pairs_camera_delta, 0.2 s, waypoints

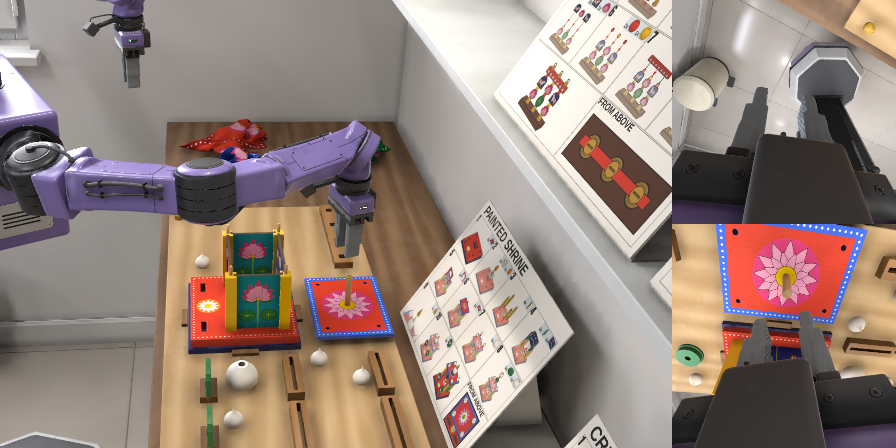R 21 41 1630, -7 87 49, 44 47 -76, 30. L -476 -337 1972, -6 87 50, 40 48 -78, 32. Base. Camera 1012, 6 -87 -50

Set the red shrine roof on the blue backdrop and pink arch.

R: position x=+8 y=+27 z=+15 rotation rx=+0.0 ry=+2.7 rz=+0.8 | L: position x=+0 y=+0 z=+0 | base forward=+0 left=+0 turn_left=+0.0
